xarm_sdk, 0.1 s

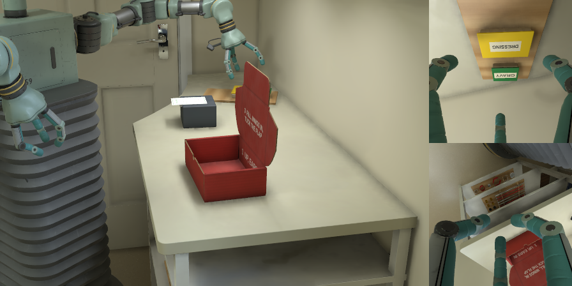R 428 -215 170, -1 42 -91, -3 90 42, 35, tips 0 -26 146, 22 13 146, -22 12 146. L 241 782 117, 34 17 -93, -81 55 -19, 131, tips 0 73 146, 63 -37 146, -64 -37 146. Base. Camera 1480 -909 641, -59 72 -37, 78 63 0
right.set_servo_cartesian([428.4, -214.9, 169.6, 154.9, 0.2, -178.2])
right.set_gripper_position(208)
right.move_thumb(0.0, -25.6, 146.4)
right.move_index(22.2, 12.7, 146.4)
right.move_middle(-21.6, 12.4, 146.3)
left.set_servo_cartesian([241.4, 782.4, 116.8, -168.2, 18.8, -120.6])
left.set_gripper_position(782)
left.move_thumb(0.0, 73.2, 146.3)
left.move_index(63.5, -36.8, 146.5)
left.move_middle(-63.6, -36.9, 146.5)
base.move(0.0, 0.0, 0.0)

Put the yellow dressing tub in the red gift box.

right.set_servo_cartesian([428.4, -215.1, 169.4, 154.9, 0.2, -178.2])
right.move_thumb(0.0, -25.7, 146.1)
right.move_index(22.2, 12.3, 146.6)
right.move_middle(-22.0, 12.5, 146.4)
left.set_servo_cartesian([237.6, 794.7, 97.6, -168.5, 19.0, -119.2])
left.set_gripper_position(783)
left.move_thumb(0.0, 73.7, 146.3)
left.move_middle(-63.9, -36.7, 147.3)
